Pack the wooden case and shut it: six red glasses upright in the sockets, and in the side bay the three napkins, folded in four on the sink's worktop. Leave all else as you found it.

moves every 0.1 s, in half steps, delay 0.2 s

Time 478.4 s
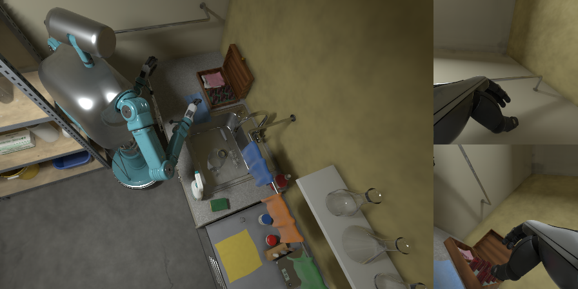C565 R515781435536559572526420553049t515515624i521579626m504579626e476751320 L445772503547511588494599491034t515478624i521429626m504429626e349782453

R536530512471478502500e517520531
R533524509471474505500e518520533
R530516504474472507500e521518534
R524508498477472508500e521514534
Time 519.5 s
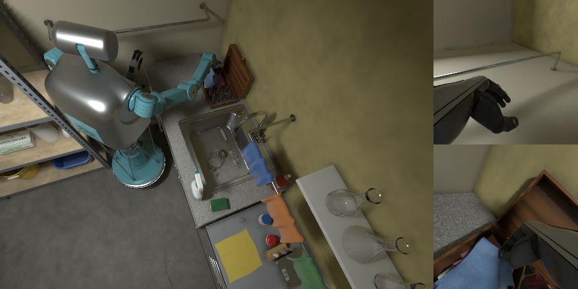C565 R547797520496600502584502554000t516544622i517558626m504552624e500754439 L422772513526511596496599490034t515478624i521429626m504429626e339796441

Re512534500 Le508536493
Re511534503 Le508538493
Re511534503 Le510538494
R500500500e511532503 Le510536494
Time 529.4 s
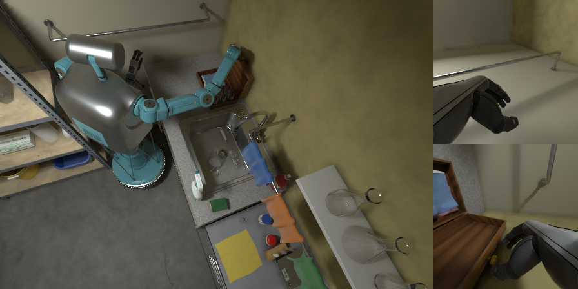C565 R577746511567569527462500593050t515515625i521579625m504579626e523745425 L422772513526511596496599490034t515478624i521429626m504429626e343812438

R508508502t500502500i500498500m500497500
R512514505t500507499i500496500m500497499
R516518507t500503500i500498500m500498500
R518518508t500505500i500497500m500498500
R520518507t501511498i499492499m500495499
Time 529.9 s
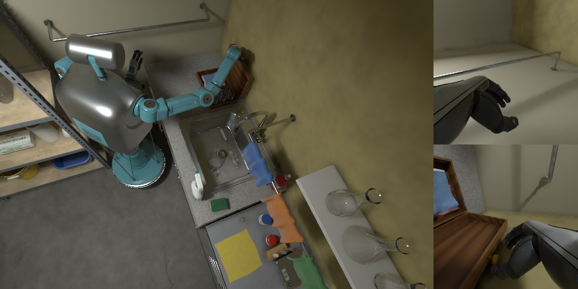C565 R579748512567570527462500593046t515517625i521577625m504577625e522744426 L422772513526511596496599490034t515478624i521429626m504429626e343812438

R517516506t500502500i500498500m500499500
R512514505t500508498i500494499m500496499
R509510504t499495501i500502501m500500501
R508506502
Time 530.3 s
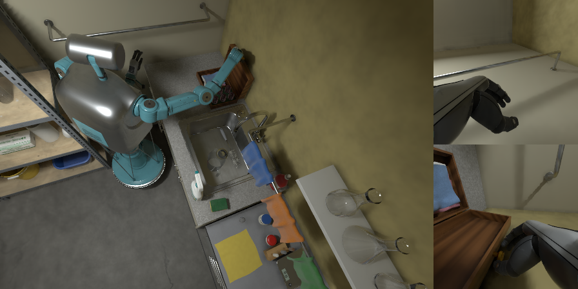C565 R583752513566570527462500593032t516525624i521571625m504573625e521743428 L422772513526511596496599490034t515478624i521429626m504429626e343812438

hold
Ri500501500
hold
R500502500
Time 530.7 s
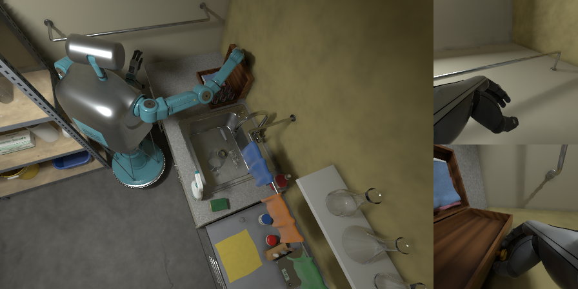C565 R584753514567569527462500593037t515521625i521573626m504574626e521742429 L422772513526511596496599490034t515478624i521429626m504429626e343812438

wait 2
Rt500506500i500494500m500494500
hold
Rm500494500
Rt500505500i500494500m500494500
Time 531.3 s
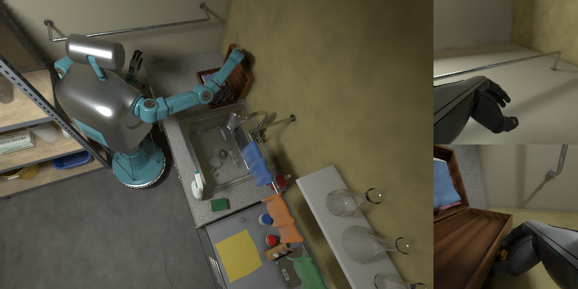C565 R584753514567569527462500593036t515521625i521572626m504573626e521743429 L422772513526511596496599490034t515478624i521429626m504429626e343812438

Rt500505500i500494500m500494500
Rt500505500i500494500m500494500
Rt500505500i500494500m500494500
Rt500500499i500494500m500494500
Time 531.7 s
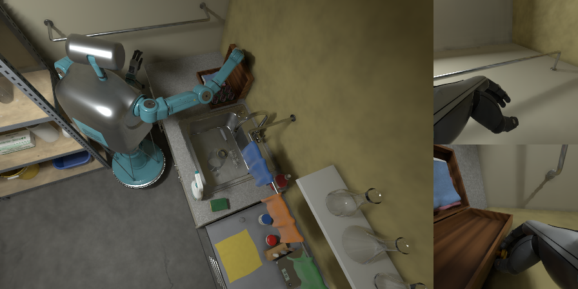C565 R584753514567569527462500593021t515528625i521564626m504564626e521743429 L422772513526511596496599490034t515478624i521429626m504429626e343812438

Ri500494500m500499500
Rt500506499i500496499m500497499
Rt502517496i500492497m501495497
Rt503526492i499488494m501492496
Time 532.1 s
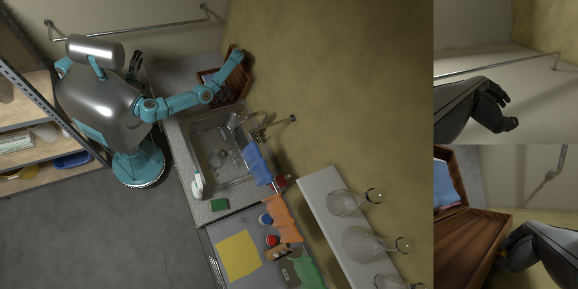C565 R584753514567570527462500593015t515529624i521558626m504560626e521743429 L422772513526511596496599490034t515478624i521429626m504429626e343812438

Rt502520493i499489495
hold
Rt499518494i499488496m500492497
Rt498521492i499487495m500492497
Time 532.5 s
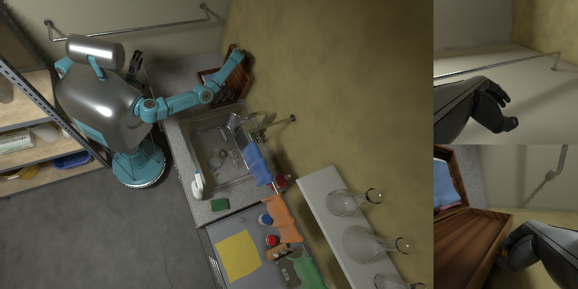C565 R584754514566570527462500593009t517534624i521557625m504559625e521743429 L422772513526511596496599490034t515478624i521429626m504429626e343812438

Rt498523491i499485494m500491496
Rt498524490
Rm501491496
hold
hold
R499492498
hold
Rt497523490
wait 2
R495494496499502498500t496523490
R491492496
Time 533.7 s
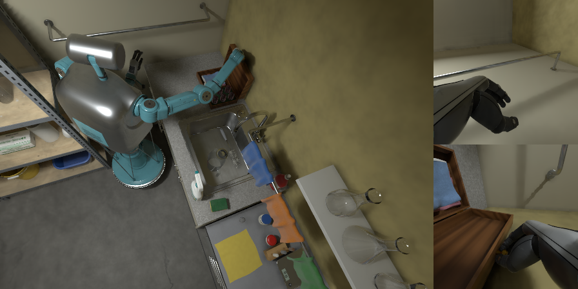C565 R584754514566570527462500593007t518535624i520556625m504558625e521743429 L422772513526511596496599490034t515478624i521429626m504429626e343812438

R487494493500502496500
R483492494
R479494491500500496500t495523491
R476492490500500496500
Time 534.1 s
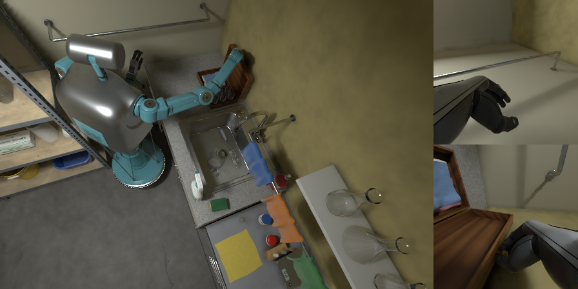C565 R583753513568569527463500593007t518535624i520556625m504558625e522745427 L422772513526511596496599490034t515478624i521429626m504429626e343812438

R471494489502500495500
R470494487502500495500
R470496487502500495500t494523490
R471496489502500495500
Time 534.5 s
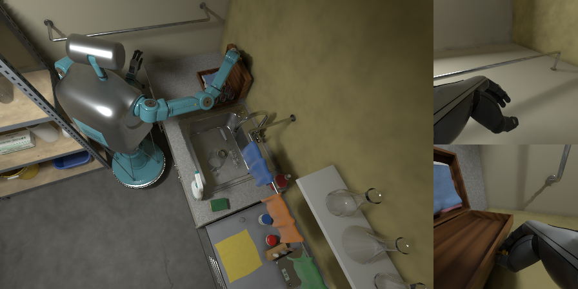C565 R579753512570566527463500593007t518535624i520556625m504558625e523750422 L422772513526511596496599490034t515478624i521429626m504429626e343812438

R469498490500500496500
R468494488500500496500
R470496487500500496500t493523490
R471498489500500496500
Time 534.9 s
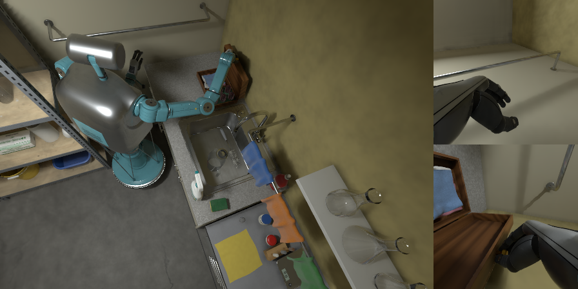C565 R573752509573563529463500593007t518535624i520556625m504558625e524755417 L422772513526511596496599490034t515478624i521429626m504429626e343812438

R476500490500500496500
R480498493
R484498495499500498500t491523490
R488498495
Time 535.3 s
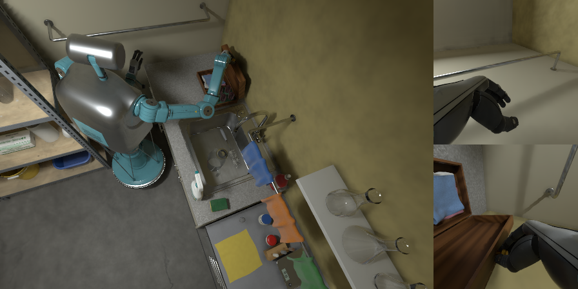C565 R567753507575559530463500593007t518535624i520556625m504558625e525758412 L422772513526511596496599490034t515478624i521429626m504429626e343812438

R491496496
R495496498
hold
hold
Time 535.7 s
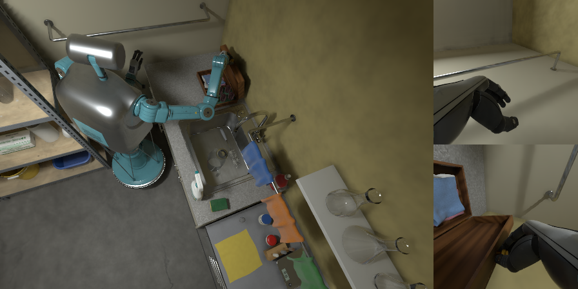C565 R566753506575559530463500593007t518535624i520556625m504558625e525759411 L422772513526511596496599490034t515478624i521429626m504429626e343812438

R492496498497498499500
R486498496t490523489
R483500494499498498500
R477500492500498496500
R475500491500500496500
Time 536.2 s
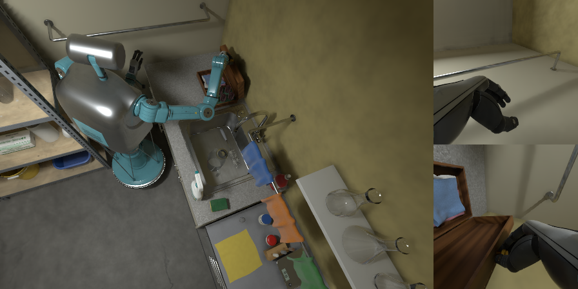C565 R565753506575558530463500593007t518535624i520556625m504558625e525759411 L422772513526511596496599490034t515478624i521429626m504429626e343812438

R471504489500500496500
R468506488500500496500
R467508486500500496500
R467508486500500496500
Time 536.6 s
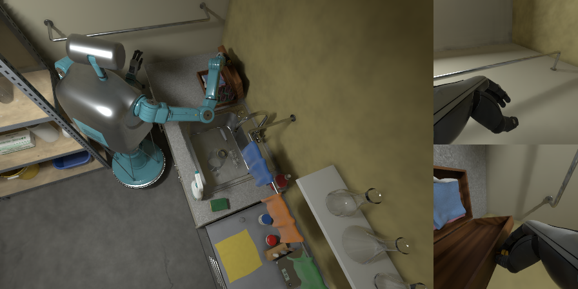C565 R561754504577555531462500593008t518534624i520556625m504558625e525761407 L422772513526511596496599490034t515478624i521429626m504429626e343812438

R467508486499500494500
R468510488499500494500
R467512486499500494500
R467512486502500495500
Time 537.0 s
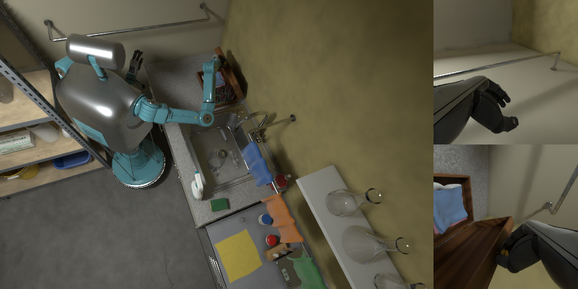C565 R555757502579551532462500593008t517534624i520556625m504558625e525764402 L422772513526511596496599490034t515478624i521429626m504429626e343812438

R468512488502500495500
R470514487499500494500
R470516487499500494500
R470516487499502494500
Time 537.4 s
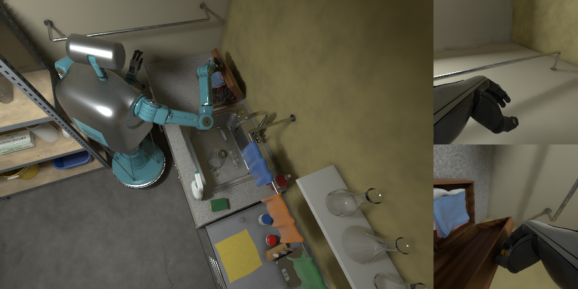C565 R549760500581547534462500593008t517534624i520556625m504558625e524767398 L422772513526511596496599490034t515478624i521429626m504429626e343812438

R470516487502502495500
R473516488501500493500
R477516488499500494500e498506485
R481514490498502497500e499504489
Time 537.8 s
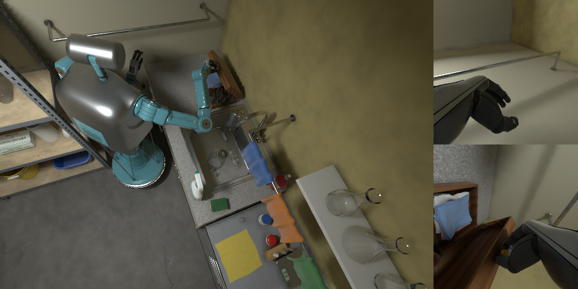C565 R544764498584543534462500593008t516534624i520556625m504558625e523769395 L422772513526511596496599490034t515478624i521429626m504429626e343812438

R482514492498502497500e498506492
R486512492
R490508494
R494504497497500499500
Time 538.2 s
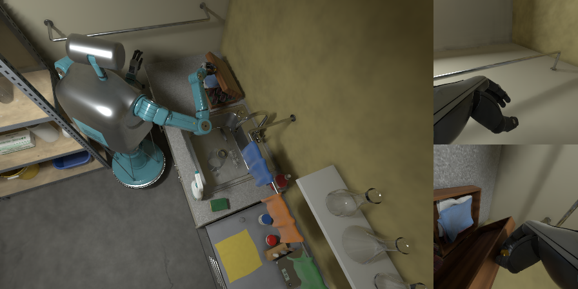C565 R540767496585540535462500593008t516534624i519556625m504558625e523771392 L422772513526511596496599490034t515478624i521429626m504429626e343812438

hold
R498500497
R498498497497502499500
hold
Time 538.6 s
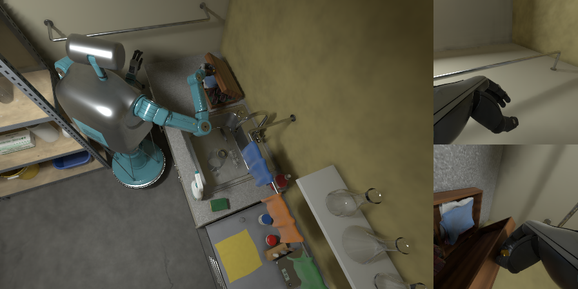C565 R539768496585539535462500592008t515534624i519556625m504558625e522772391 L422772513526511596496599490034t515478624i521429626m504429626e343812438

hold
R495502496497502499500
R493506495
R487510493498502497500
R484514493
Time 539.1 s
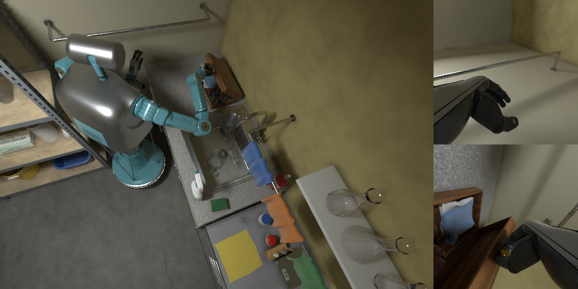C565 R539768496585539535462500593008t515534624i519556625m504558625e522772391 L422772513526511596496599490034t515478624i521429626m504429626e343812438

R482518492500502496500
R481522490499502494500
R478524489499500494500
R478526489499500494500
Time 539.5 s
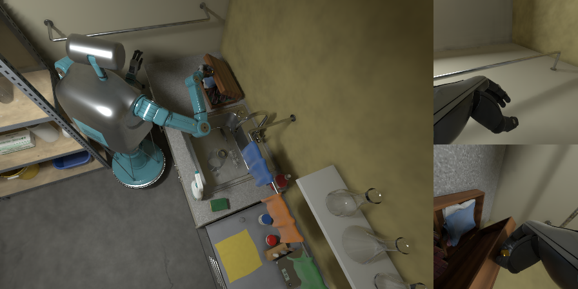C565 R536771495586536535463500593008t515534624i519556625m504557625e521774390 L422772513526511596496599490034t515478624i521429626m504429626e343812438

R481526490499502494500
R481526490
R481528490498500497500
R482528492498500497500
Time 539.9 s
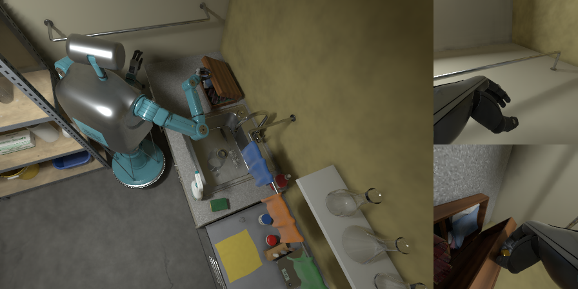C565 R533776493588532535463500593007t514534624i519556625m504557625e519777388 L422772513526511596496599490034t515478624i521429626m504429626e343812438

R482528492498500497500
R482528492
R484530493498500497500
R484530493500502496500t496522491
